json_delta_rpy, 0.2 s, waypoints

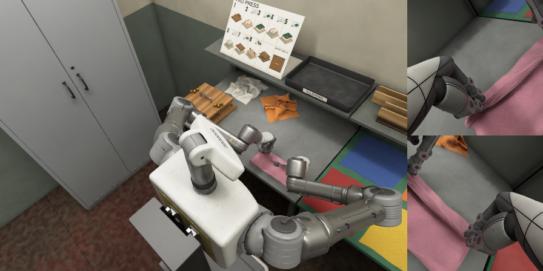R 564 -24 835, 0 0 -100, 98 21 0, 0, tips 17 42 135, 27 52 135, 8 51 135, -11 47 60. L 579 164 835, 0 0 -100, -98 21 0, 0, tips 17 -41 135, 26 -54 136, 7 -52 135, -11 -47 60. Base. Camera -159 -349 2050, 37 53 -76, 71 -69 -14

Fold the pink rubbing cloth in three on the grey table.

{"right": {"position": {"x": 12.4, "y": 1.2, "z": 10.1}, "thumb": {"thumb_x": 3.0, "thumb_y": 23.0, "thumb_z": -9.0}, "index": {"index_x": -3.9, "index_y": -9.8, "index_z": -3.9}, "middle": {"middle_x": -2.8, "middle_y": -8.8, "middle_z": -5.2}, "ring": {"ring_x": 0.0, "ring_y": -0.7, "ring_z": 0.3}}, "left": {"position": {"x": 21.1, "y": 1.3, "z": 6.9}, "rotation": {"roll": 0.0, "pitch": -0.1, "yaw": 0.0}, "thumb": {"thumb_x": 3.0, "thumb_y": -24.3, "thumb_z": -9.0}, "index": {"index_x": -3.7, "index_y": 11.8, "index_z": -4.8}, "middle": {"middle_x": -0.4, "middle_y": 8.8, "middle_z": -4.8}, "ring": {"ring_x": 0.0, "ring_y": 0.7, "ring_z": 0.3}}, "base": {"forward": 0.0, "left": 0.1, "turn_left": 0.0}}
